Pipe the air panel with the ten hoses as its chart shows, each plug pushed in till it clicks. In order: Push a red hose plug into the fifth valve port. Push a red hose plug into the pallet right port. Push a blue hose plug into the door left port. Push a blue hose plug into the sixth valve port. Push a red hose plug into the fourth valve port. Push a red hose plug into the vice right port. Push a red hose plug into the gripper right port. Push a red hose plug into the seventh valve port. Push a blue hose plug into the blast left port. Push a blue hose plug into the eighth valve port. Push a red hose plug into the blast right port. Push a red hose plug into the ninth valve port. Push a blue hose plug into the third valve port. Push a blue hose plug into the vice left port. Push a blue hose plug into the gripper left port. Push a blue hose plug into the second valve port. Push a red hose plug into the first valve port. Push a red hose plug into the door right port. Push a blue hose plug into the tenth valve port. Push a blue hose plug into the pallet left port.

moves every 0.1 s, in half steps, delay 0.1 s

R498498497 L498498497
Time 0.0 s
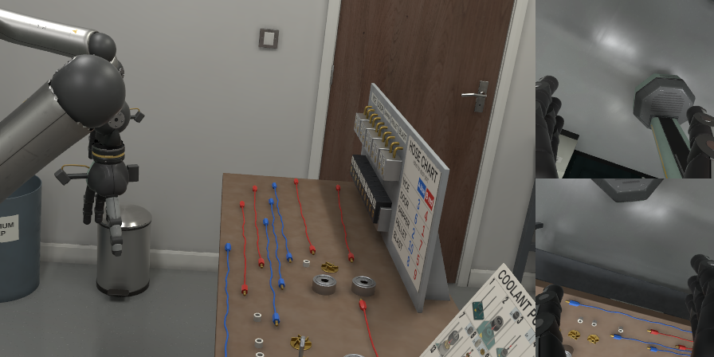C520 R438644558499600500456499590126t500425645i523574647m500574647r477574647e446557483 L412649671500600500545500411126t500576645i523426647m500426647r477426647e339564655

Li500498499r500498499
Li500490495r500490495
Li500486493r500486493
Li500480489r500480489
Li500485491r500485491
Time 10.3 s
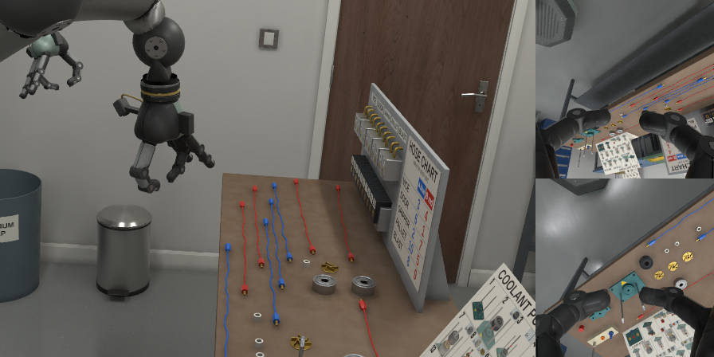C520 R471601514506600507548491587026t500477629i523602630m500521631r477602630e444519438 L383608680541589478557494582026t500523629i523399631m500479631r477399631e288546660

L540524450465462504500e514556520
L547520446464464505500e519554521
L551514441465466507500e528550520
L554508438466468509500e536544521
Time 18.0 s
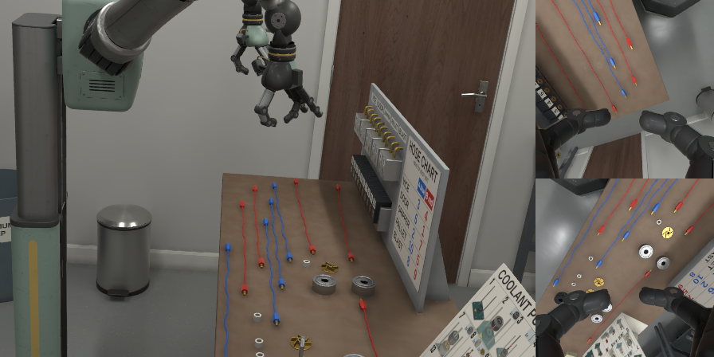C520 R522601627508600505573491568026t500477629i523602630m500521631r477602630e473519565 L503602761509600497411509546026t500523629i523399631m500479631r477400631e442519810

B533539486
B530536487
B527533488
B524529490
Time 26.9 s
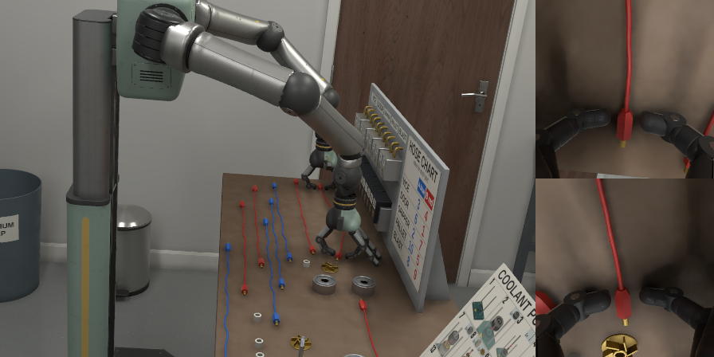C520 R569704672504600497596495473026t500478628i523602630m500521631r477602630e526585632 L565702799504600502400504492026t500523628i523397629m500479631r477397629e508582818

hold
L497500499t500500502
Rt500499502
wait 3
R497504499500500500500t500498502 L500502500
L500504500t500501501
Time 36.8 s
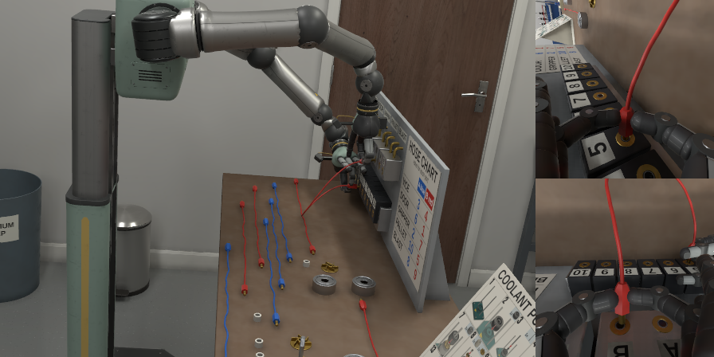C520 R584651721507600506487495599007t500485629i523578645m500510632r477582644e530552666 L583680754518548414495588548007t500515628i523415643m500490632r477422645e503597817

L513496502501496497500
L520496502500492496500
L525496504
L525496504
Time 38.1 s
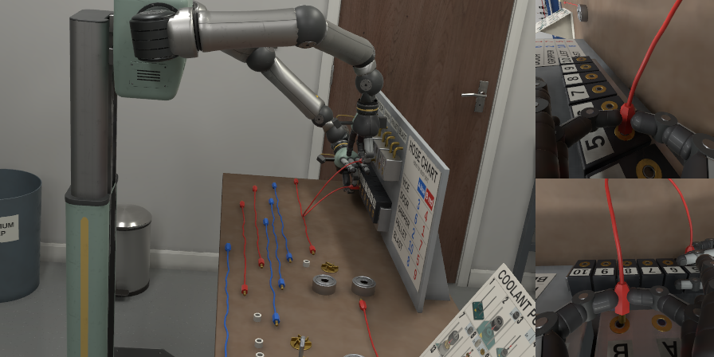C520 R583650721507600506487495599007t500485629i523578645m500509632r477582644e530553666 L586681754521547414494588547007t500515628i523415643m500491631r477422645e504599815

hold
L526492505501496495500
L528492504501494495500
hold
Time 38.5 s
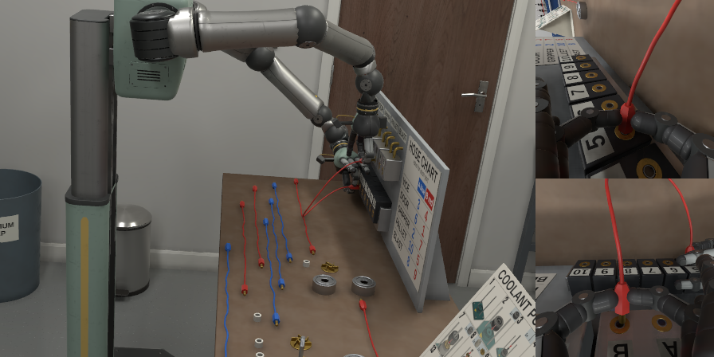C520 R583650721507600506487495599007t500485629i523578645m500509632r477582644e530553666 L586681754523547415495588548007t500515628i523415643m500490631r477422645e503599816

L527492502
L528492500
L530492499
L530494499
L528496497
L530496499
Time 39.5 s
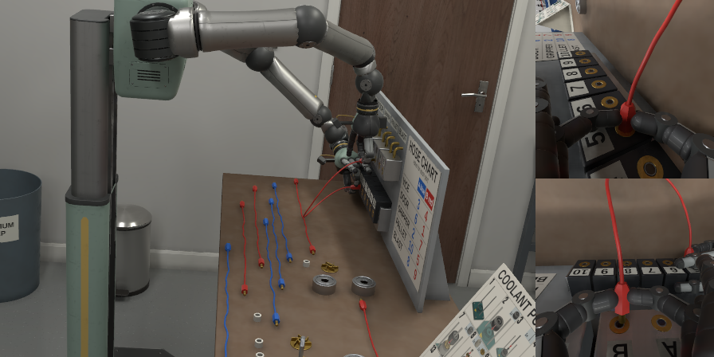C520 R583650721507600506487495599007t500485629i523578645m500509632r477582644e530553666 L587681754525547415495588548007t500515628i523415643m500490631r477422645e503599816

R516496500 L522494501
hold
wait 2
R511496498501498497500
R503496498
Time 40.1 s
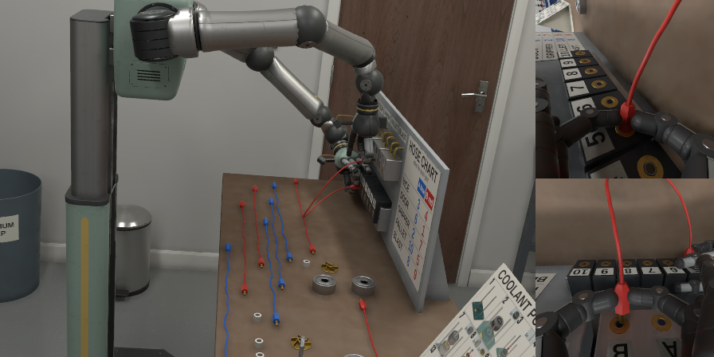C520 R583650721508599506486495599007t500485629i523578645m500509632r477582644e530552666 L587681754525547415495588547007t500515628i523415643m500490631r477422645e503599816

R492498495501504502500e499488491
R481502492500508504500
R480502493499508503500 L522494501
R490500494499506503500
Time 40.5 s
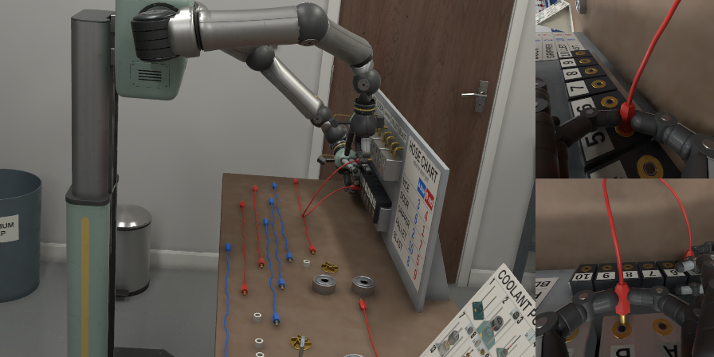C520 R580650720507600506491495599007t500485629i523578645m500510632r477582644e530551663 L587681754525547415495588548007t500515628i523415642m500490631r477422645e503599817

R497500495
hold
hold
hold
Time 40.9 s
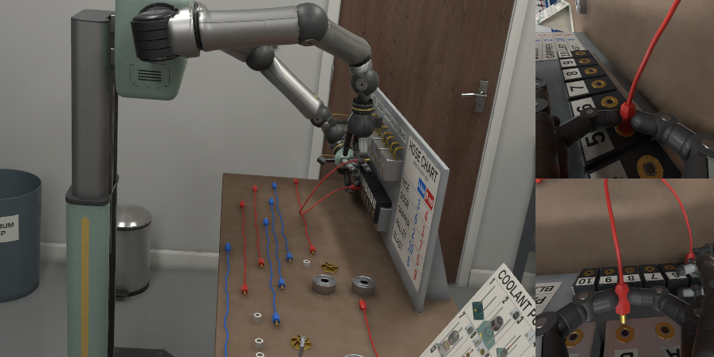C520 R580650720506600506492495600007t500485629i523578645m500510632r477582644e530551663 L587681754525547415495588548007t500515628i523415642m500490631r477422645e503599817

hold
hold
R506502499
R506504499
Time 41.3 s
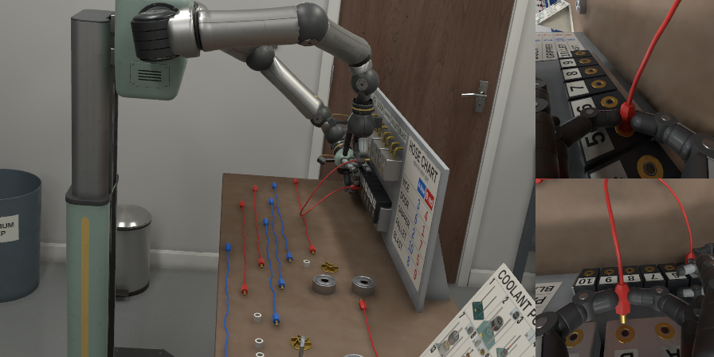C520 R580650720506600506492495600007t500485629i523578645m500510632r477582644e530551663 L587681754525547415495588548007t500515628i523415642m500490631r477422645e503599817

hold
hold
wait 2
R504490495500496507500
R509482495500494512500
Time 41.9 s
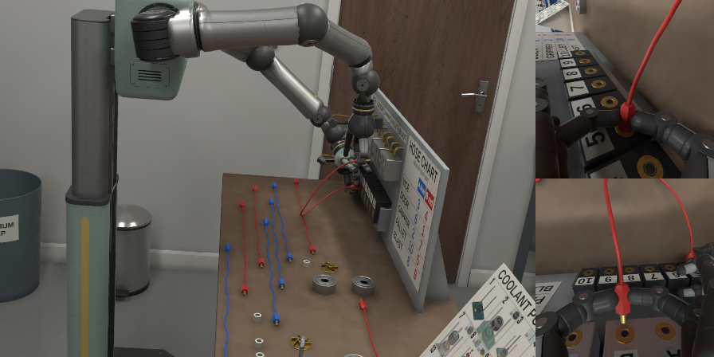C520 R580650720505600505492495600007t500485629i523578645m500510632r477582644e530551664 L587681754525547415495588548007t500515628i523415642m500490631r477422645e503599817

R513486499501496509500
R515496498
R515504498
R515508498m500473478
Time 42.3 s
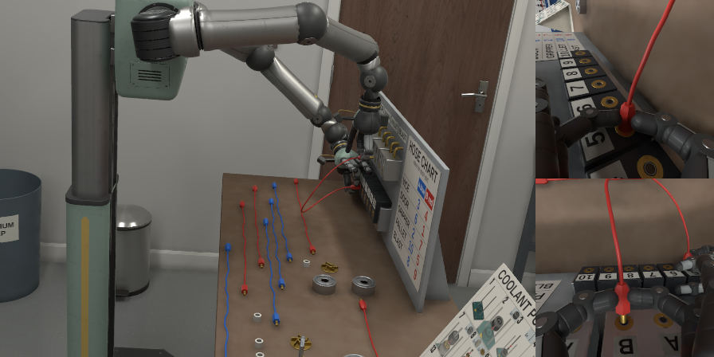C520 R583648720500600506489494599007t500485629i523578645m500510632r477582644e529551669 L587681754525547415495588548007t500515628i523415642m500490631r477422645e503599817

R513510499
R512508497
R511502498
R512498500
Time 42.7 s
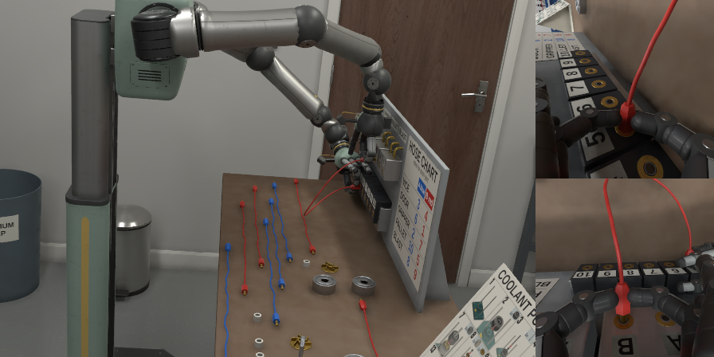C520 R584649720500600506489494599007t500485629i523578645m500510632r477582644e529553671 L587681754525547415495588548007t500515628i523415642m500490631r477422645e503599816

R515496505499492498500
R515494510500486496500
R513494511501490495500
hold
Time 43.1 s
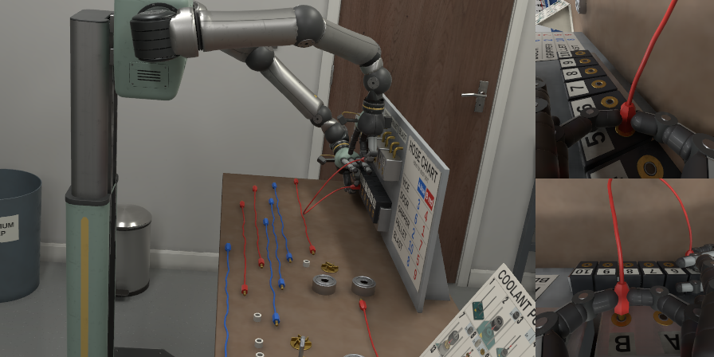C520 R585649721502600505484495599007t500484630i523578645m500509632r477582644e529553672 L587681754525547416495588548007t500515628i523415642m500490631r477422645e503599816

hold
hold
R514496512501486490500
R521494515501478483500
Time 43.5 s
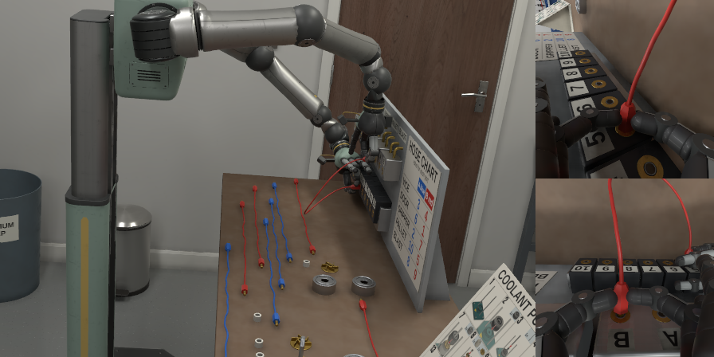C520 R585649721504600505481496598007t500484630i523578645m500509632r477582644e529552671 L587681754525547416495588548007t500515628i523415642m500490631r477422645e503599816

R525492515503484486500
R530492515503492493500
R531494517
R530496515
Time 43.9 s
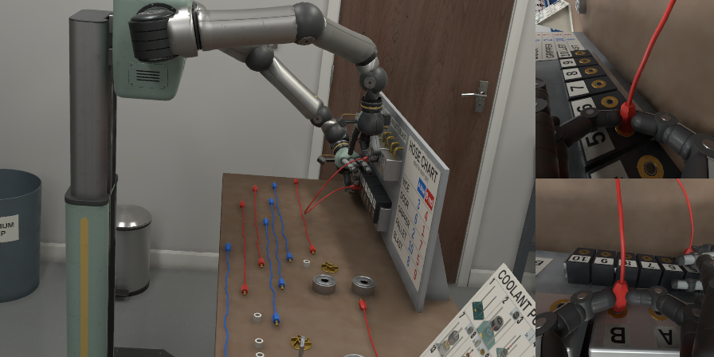C520 R587648721508600506475497597008t500483631i523578645m500508631r477582644e529551670 L587681754525547416495588548007t500515628i523414642m500491631r477422645e503599816

R532496514
R524496513
hold
R527494514
hold
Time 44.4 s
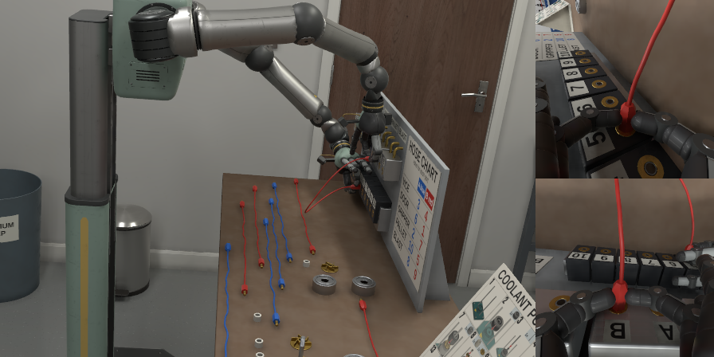C520 R588648721509599506476497597008t500482631i523578645m500508631r477582644e529552671 L587681754525547416495588548007t500515628i523414642m500491631r477422645e503599816

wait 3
R527496514
hold
hold
R526498517
R526500517
hold
R526502517
R527504514
hold
R526502512
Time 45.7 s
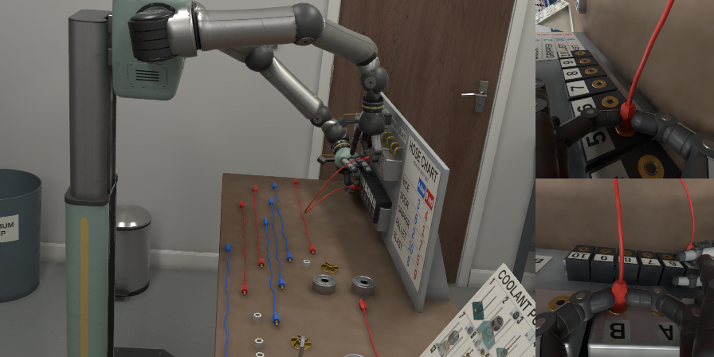C520 R588648721509599506476497597008t500482631i523578645m500507631r477582644e529552671 L587681754525547416495588548007t500515628i523414642m500491631r477422645e503599815

hold
R526500512
hold
R527500514
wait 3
R524500513 L519496500
R519500512 L516496500501500497500
R511500510 L508496498501498497500
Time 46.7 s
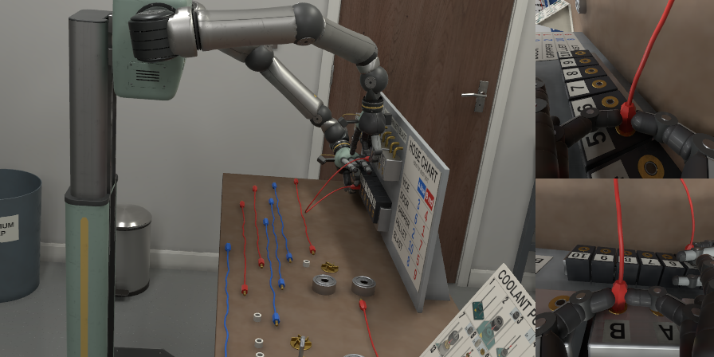C520 R588648721510599506476497597008t500482631i523578645m500507631r477582644e529552670 L587681754525548416495588548007t500515628i523414642m500491631r477422645e503599816

R502502508t500517490m500480485 L499496498500496496500t500486492i500498499m500521485
R500502507t500506497m500492496 L496496498t500495498i500499500m500508496
R497500507t500499500m500499500 L496496498t500501500m500501500
Rm500501500 L496496498m500499500
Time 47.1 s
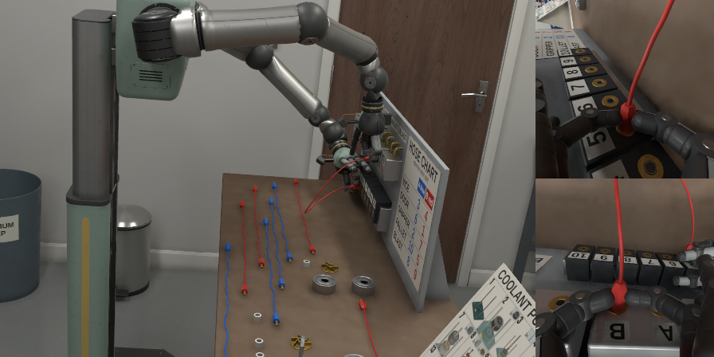C520 R587648722510599506475497597009t500481630i523578645m500507631r477582644e529550667 L587681754528547416496588548008t500516629i523414642m500490631r477422645e501598820

R498498504t500499500 L495496499
R495488503m500502500 L490490511t500501500m500499500
R488474500t500499500m500503500 L481484523i500498499m500498500r500498499
R470456497t500497499i500504498m500507500r500504498 L464476538t500505499i500496497m500494499r500496498e481472539
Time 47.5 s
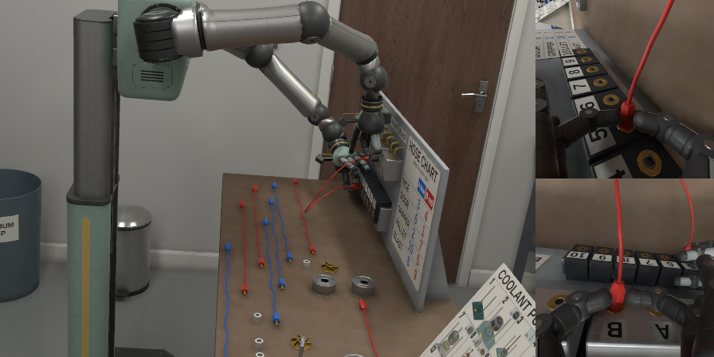C520 R587646722510599507474496596013t500478631i523578645m500509631r477582644e529548666 L585679757528547416496588548011t500517629i523415642m500489632r477422645e499596823

R450444495t500495498i500513492m500511500r500511493 L444470547t500508500i500493495m500490499r500486492
R431448485498506501500t500496499i500514492m500511500r500514490e493456460 L429466549501498502500t500507500i500492495r500484491
R420456475499514503500t500499499i500514492m500507500r500512491e492462451 L419464548502494503500t500503501i500490492r500485490
R423480464499528503500t500501499i500512491r500510492e496484446 L428462539506486510500i500491493r500489491
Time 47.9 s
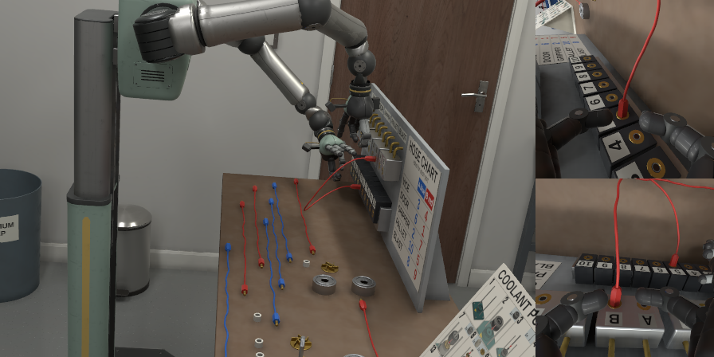C520 R573635720510599506478496598028t500475629i523592638m500520631r477595635e527538655 L571672768530548417493587548026t500524629i523406636m500480631r477405636e488586839

R430504453500542504500t500502500i500510492r500507494e500504449 L439464530512476521500t500499500i500492493r500495496
R433516447500552507500t500502500 L448460522516466527500t500499500i500492493r500493494
R435520446499556505500 L452464517518462531500i500496497
R434522444499556505500i500502498 L456472517519460533500i500496496
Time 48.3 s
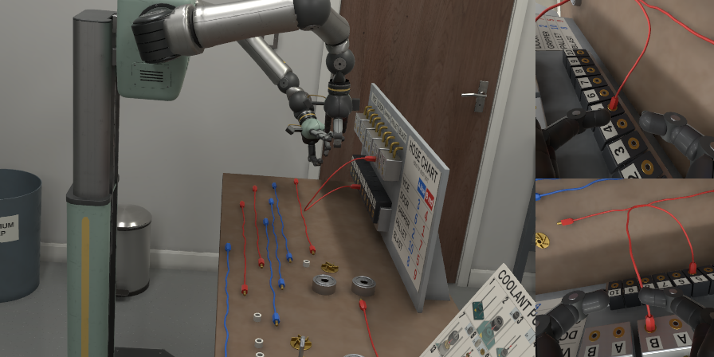C520 R559638709508600502516497599027t500477629i523601630m500521631r477602630e527540642 L559665774538563432465578553026t500523629i523401632m500479631r477400632e474575850

R432524445499556505500e494500459 L455486518519458533500r500497497
R435528446499558505500r500501500e493498465 L456504517521458532500r500497497
R435532446499558505500e494516459 L458518516521458532500
R434544444500558507500e496534454 L458526516519458533500r500496497
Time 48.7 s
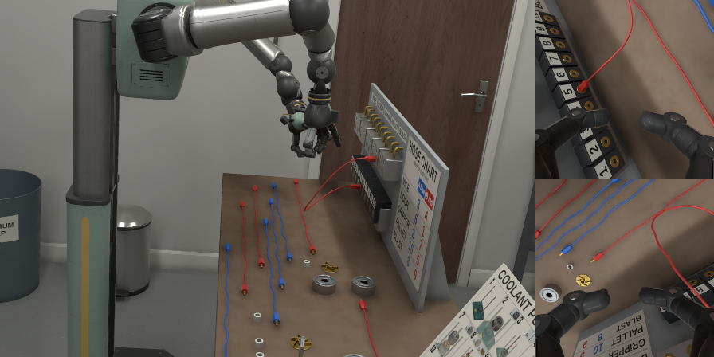C520 R544644697504600499556499583026t500477629i523602629m500521631r477603629e526542632 L549666779539581456432557546026t500523629i523398629m500479631r477400632e470570852

R437550445500556507500 L459528513519460533500
R436554443499556505500 L457528514522458533500r500498498e549490477
R434554444499556505500 L457528514522458533500e559494470
R433554447499558505500 L458528516519458533500e559498467
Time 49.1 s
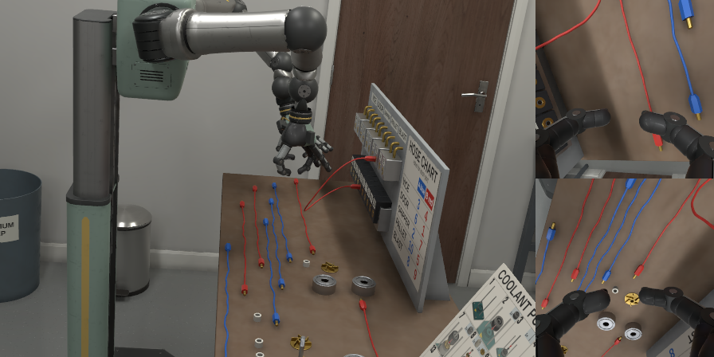C520 R530656685499600497586503551026t500477629i523602629m500521631r477603629e524551622 L540673783527594480409532526026t500523629i523398629m500479631r477397629e478569848

R435554446499556505500 L458530516519458533500e562502463
R441548451499548503500 L464528514518464526500e556506462
R449544458499542503500e476558449 L468530512515472521500e547508465
R455546464500536504500e466598443 L468536512511478519500
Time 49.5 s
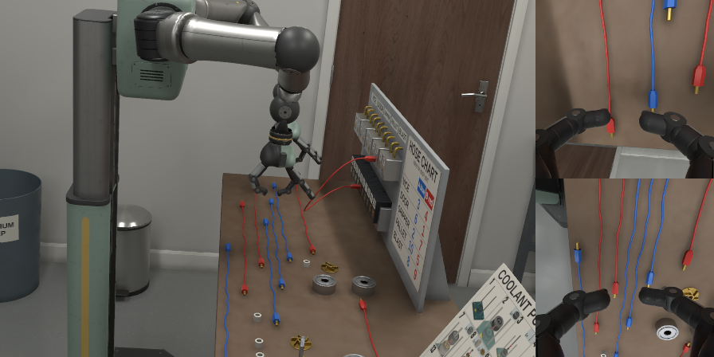C520 R517667675495600498599506516026t500477629i523602629m500521631r477603629e520562611 L532680788511599498401511502026t500523629i523398629m500479631r477397629e488570841

R459554466499526503500e459612447 L468546512507486512500
R465556469500516500500e464582468 L471548510504494507500
R473550479e480538482 L477540509
R481536488 L485528506
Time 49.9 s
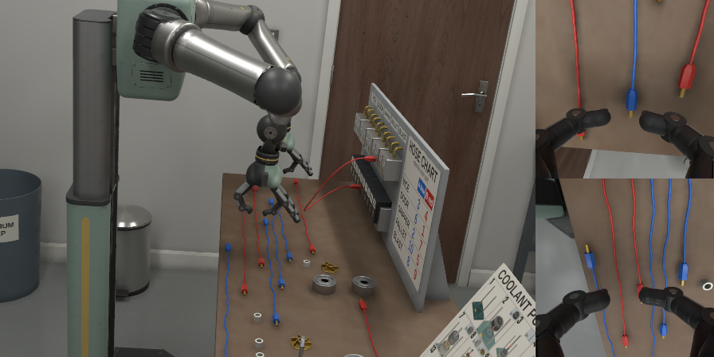C520 R510679668493600498600507502026t500477629i523602629m500521631r477603629e513579602 L526690790504600502400504496026t500523629i523398629m500479631r477397629e491575839

R491518496 L493512504
hold
hold
R497500499
hold
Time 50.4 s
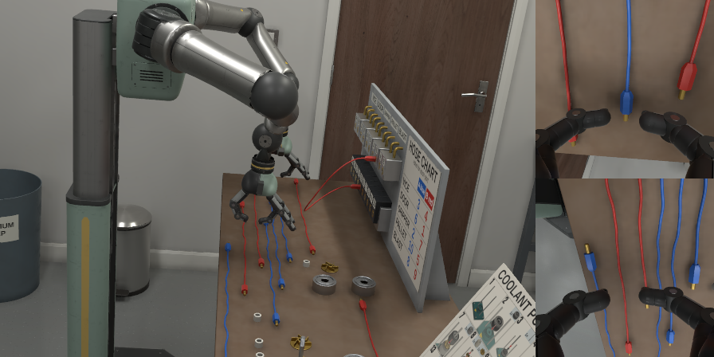C520 R509682668493600498600507502026t500477629i523602629m500521631r477603629e512580602 L526692791504600502400504496026t500523629i523398629m500479631r477397629e490576839

hold
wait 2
R497496502
R495496503
hold
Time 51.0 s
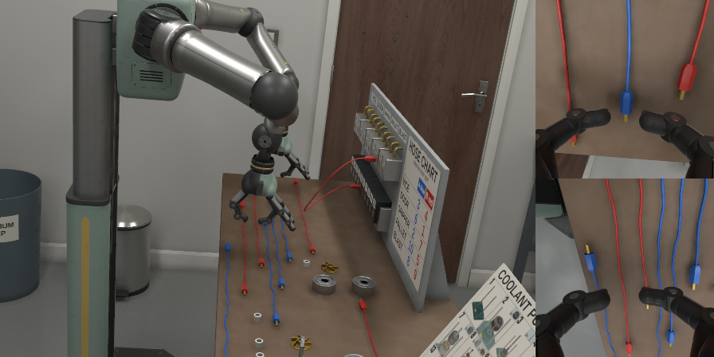C520 R509682668493600498600507502026t500477629i523602629m500521631r477603629e512580602 L526691791504600502400504496026t500523629i523398629m500479631r477397629e490576839

hold
hold
R496502498499500503500
R493508497499498505500
R492514495499498510500
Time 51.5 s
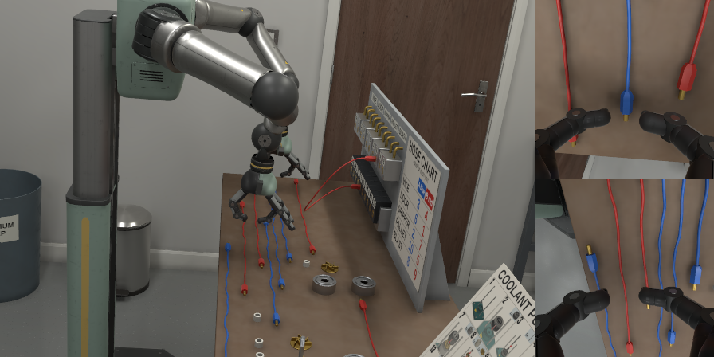C520 R508682668492600498600508502026t500477629i523602629m500521631r477603629e513581603 L526691791504600502400504496026t500523629i523398629m500479631r477397629e490576839

R489518493499498514500
R486520492500496516500
R486522492500496516500
R489522493499496517500
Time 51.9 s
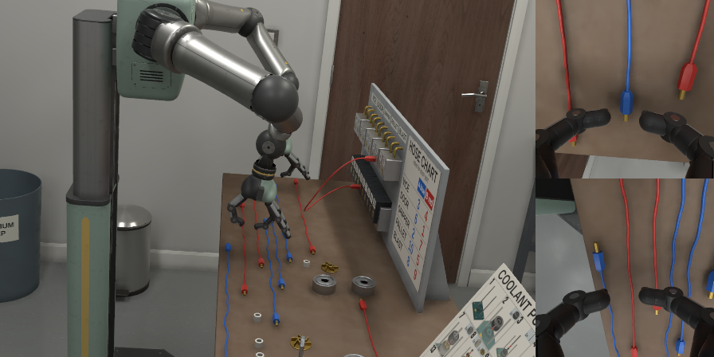C520 R506687667481598497598519505026t500477629i523602629m500521631r477603629e513583604 L526691791504600502400504496026t500523629i523398629m500479631r477397629e490576839

R489522493498496515500
R490522494499498510500
R493524497500498504500
R496522498
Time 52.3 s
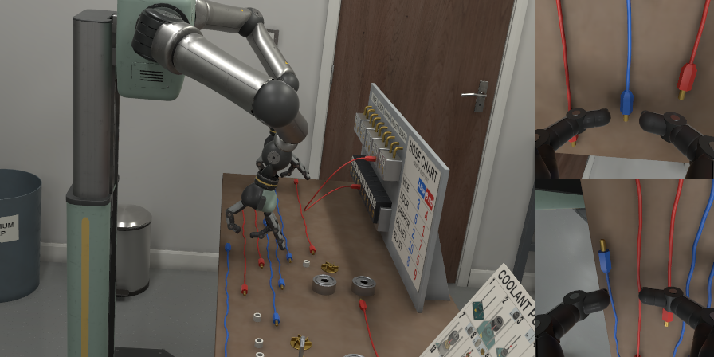C520 R504692665471596496596529507026t500477629i523602629m500521631r477603629e513587606 L526692791504600502400504496026t500523629i523398629m500479631r477397629e490576839

R499516498500500500500
R509510499
R522504501
R536500502
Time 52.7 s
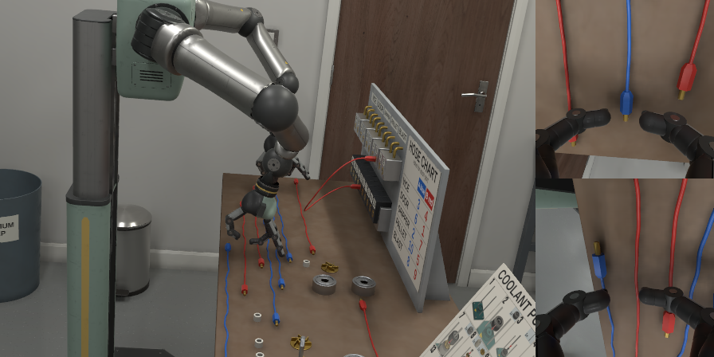C520 R505695665471596496595529507026t500477629i523602629m500521631r477603629e514588607 L526691791504600502400504496026t500523629i523398629m500479631r477397629e490576839

R546498503
R543498502
R535500500
R521500499
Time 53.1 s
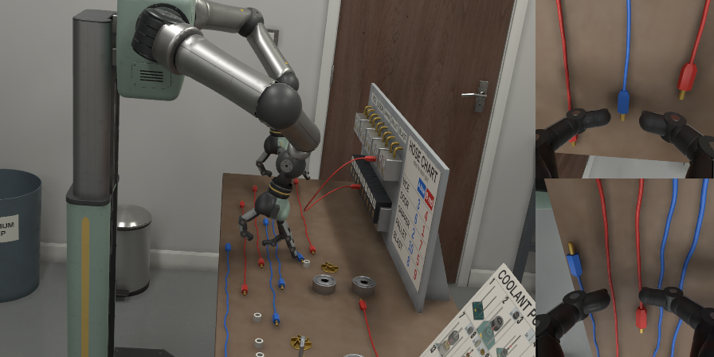C520 R514695666471596496595529507026t500477629i523602629m500521631r477603629e516587610 L526692791504600502400504496026t500523629i523398629m500479631r477397629e490576839

hold
R500498500
hold
hold
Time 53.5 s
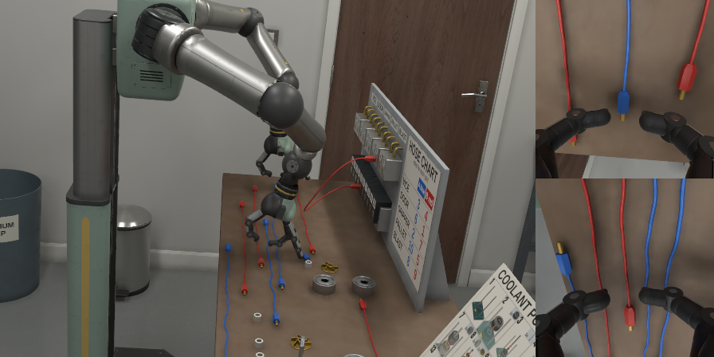C520 R517695666471596496595529507026t500477629i523602629m500521631r477603629e516587611 L526691791504600502400504496026t500523629i523398629m500479631r477397629e490576839

hold
R497494499
R497488499
R501474497501500497500
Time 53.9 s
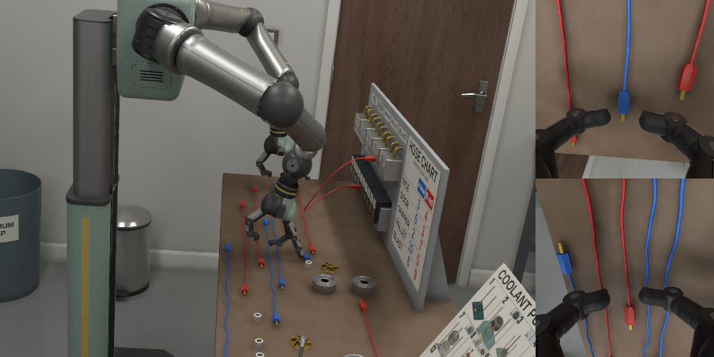C520 R517694666471596496595529507026t500477629i523602629m500521631r477603629e516587610 L526692791504600502400504496026t500523629i523398629m500479631r477397629e490576839

R511466496501500495500
R540478497501500486500
R570494496502500476500
R586508493503500470500
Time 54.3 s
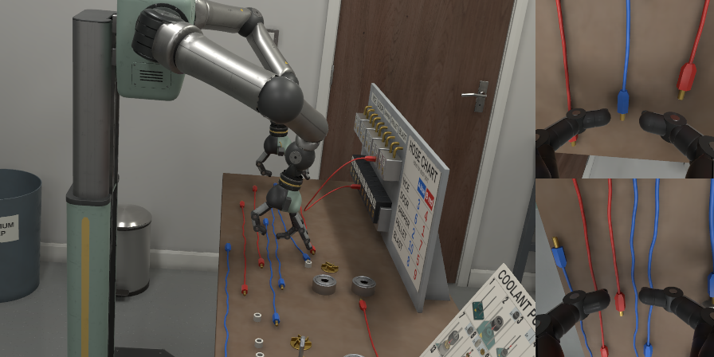C520 R526690665482598497598518507026t500477629i523602629m500521631r477603629e516583608 L526691791504600502400504496026t500523629i523398629m500479631r477397629e490576839

R592514494502500468500e502492499
R580514494501500471500
R561510496503500477500
R533504497502500487500
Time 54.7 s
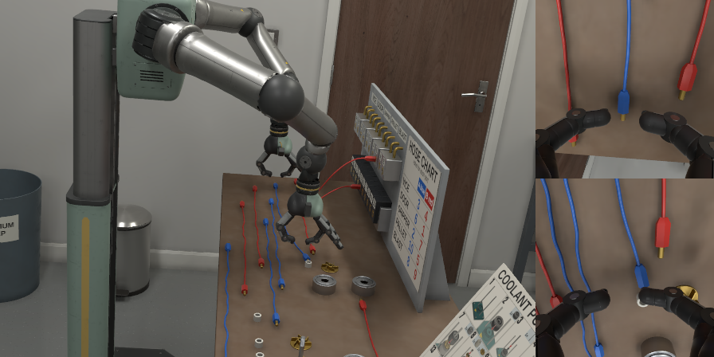C520 R544693664502600498600499507026t500477629i523602629m500521631r477603629e515583608 L526692791504600502400504496026t500523629i523398629m500479631r477397629e490576839

R512500497
R502498499501500497500
R498500501
hold
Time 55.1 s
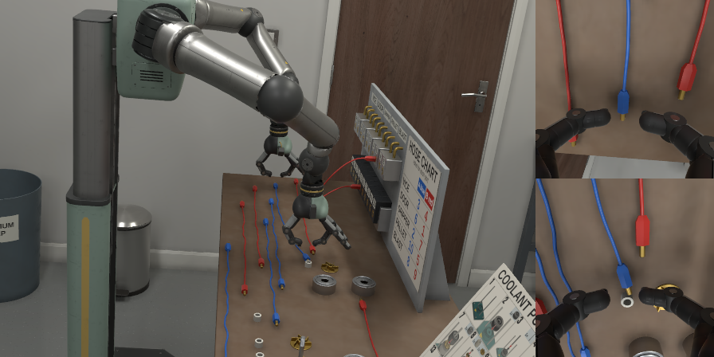C520 R546693664504600499600496507026t500477629i523602629m500521631r477603629e515583607 L526691791504600502400504496026t500523629i523398629m500479631r477397629e490576839

hold
L497500499
R498506501500494500500 L500508500500498500500
R499516503500488500500 L500516500
R498526504500480500500 L502524499500498500500
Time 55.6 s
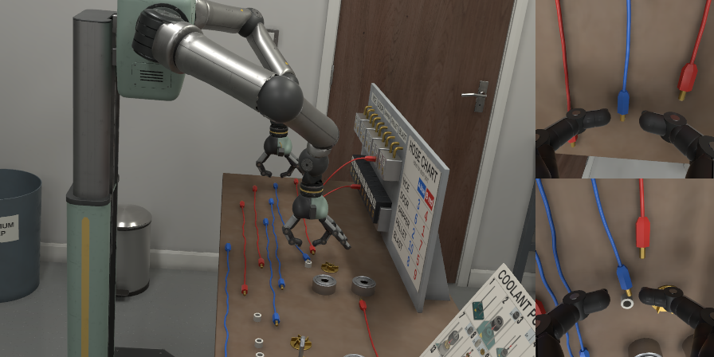C520 R546695664504600499599496511026t500477629i523602629m500521631r477603629e516584608 L526693791504600502400504495026t500523629i523398629m500479631r477397629e491577839

R498530504499476498500 L502530499500496500500
R499530505499482498500 L502530499
R499526503502490499500 L502526499501498497500
R498524501502494499500 L498524501
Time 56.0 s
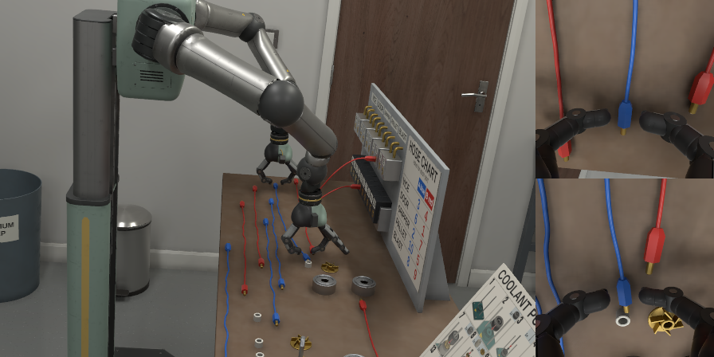C520 R546701666505600499597496524026t500477629i523602629m500521631r477603629e516587610 L527699791504600502400504493026t500523629i523398629m500479631r477397629e492581837

R497520499t500502500m500498500 L497520499t500498500m500502500
R497512499500500500500t500505500m500495500 L497512499t500495500m500505500
Rt500504501 Lt500496501
R500504500m500495500 L502504499500500500500m500505500
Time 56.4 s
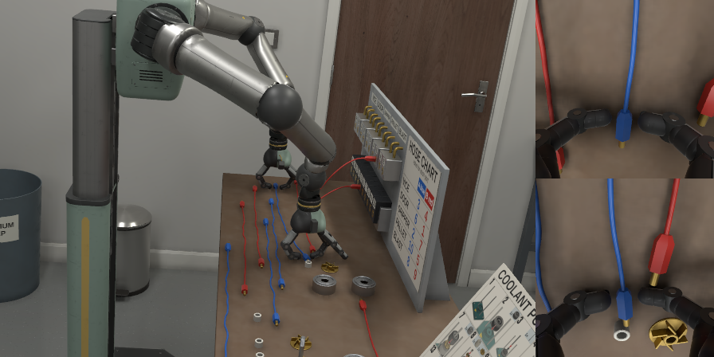C520 R545704665505600499596496526021t500480627i523602629m500518630r477603629e516589611 L526703791505600502400505493021t500520628i523398629m500482631r477397629e492582836

Rm500495500 Lt500498501m500505500
Rt500502501m500495500 Lt500498501m500505500
Rm500495500 L500502500t500498501m500505500
Rt500498501m500500501 Lt500499500m500504498
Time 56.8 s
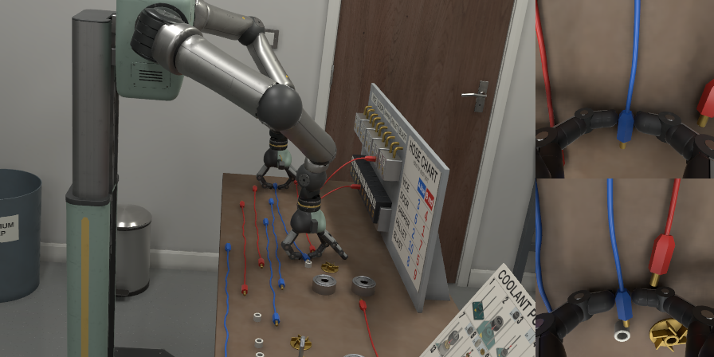C520 R546704665504600499596496526014t500482627i523602629m500513630r477603629e516589611 L527703791504600502400504493013t500518628i523398629m500487630r477397629e492582836

R499502498t500504499i500498502m500491495r500498502 Lt500493497i500503503m500513492r500505504
Rt500511495i500496504m500482488r500495504 Lt500487492i500505504m500522484r500506505
Rt500516491i500494505m500476481r500494505 Lt500485492i500506505m500524483r500506505
R499502498i500494505m500478484r500494505 L500502500t500484491i500506505m500523484r500506505
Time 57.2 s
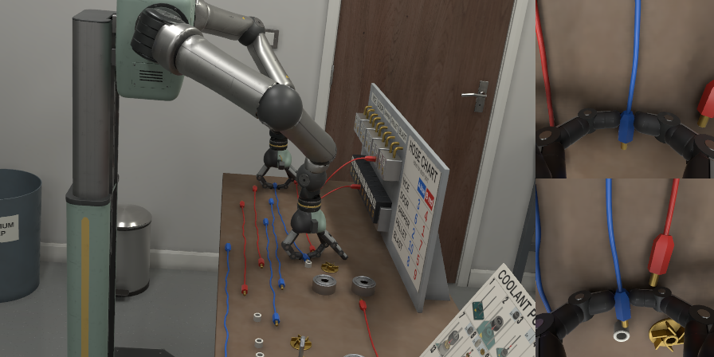C520 R546704665504600499596496526009t500483627i523600631m500510628r477599632e516589611 L527703791504600502400504493009t500517627i523401632m500490628r477402633e492582836

R500504500t500517491i500494505m500478487r500494505 Lt500483491i500506505m500522487r500506505
Ri500494505m500479488r500494505 L500504500i500506505r500507505
Ri500494505r500494505 Li500507505
Rt500516490i500493505m500478486r500494504 Lt500484490r500507505
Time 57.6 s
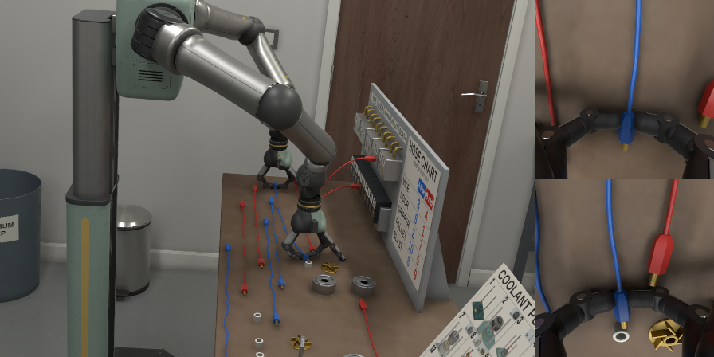C520 R546704666505600500596495526008t500484627i523596635m500509628r477595636e516589611 L527703791505600502400505493008t500516628i523405635m500491628r477406636e492582836

Li500507505
hold
R493506497 L496504500
hold
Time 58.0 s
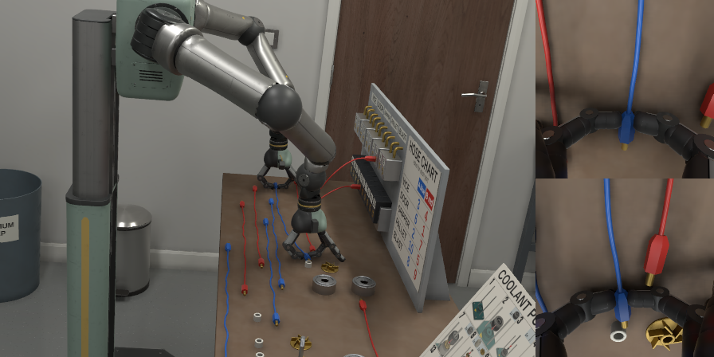C520 R547704666507600500596494526008t500484628i523593637m500509628r477591638e516589611 L527703791506600502400506493008t500516628i523406637m500491628r477407637e492582836

Ri500495503m500478487r500497502
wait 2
R493500497t500516489i500493504 L496500500
R493492500 L495492499
R492472502501498502500 L496470493499504503500t500483488m500522487
